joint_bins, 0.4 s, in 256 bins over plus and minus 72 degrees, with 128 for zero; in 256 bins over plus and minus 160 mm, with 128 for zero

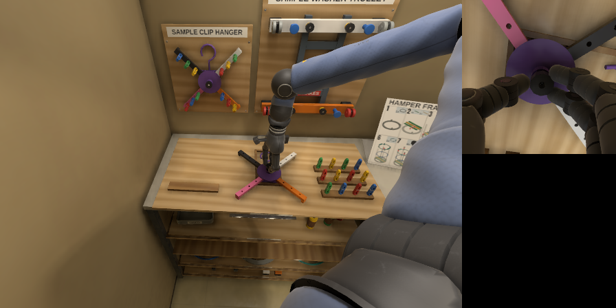R joints -45 113 23 119 -61 2 161, 591 -542 902, 2 1 -100, 89 -46 1, 22, tips 0 -23 176, 15 21 177, -15 22 178. Torso joints 721. Base. Head -32 41. Camera 139 -66 1544, 63 -39 -67, -53 -85 -1

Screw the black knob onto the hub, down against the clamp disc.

128 128 128 128 128 128 128 58 128 125 129 128 134 129 128 133 128 128 128 128 128 128 128
